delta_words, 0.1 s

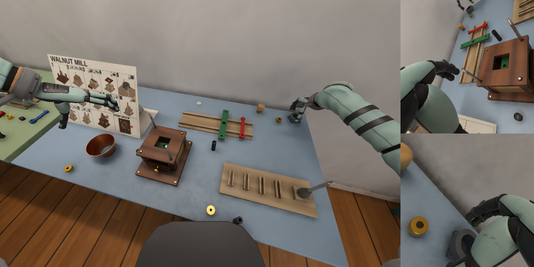R 445 449 452, 0 100 -1, 21 1 98, 72, tips 13 -3 104, 17 82 105, 4 82 105. L -299 273 255, 0 100 0, -86 0 -51, 81, tips 13 27 93, 17 -105 94, 3 -106 95. Base. Head 0 43. Camera 514, 0 80 60, 100 0 0

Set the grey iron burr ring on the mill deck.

R right 34 down 10 away 18 tipaway 1 open 1t500501500i500500500m500500500 L right 0t500500500m500500500 B500500500
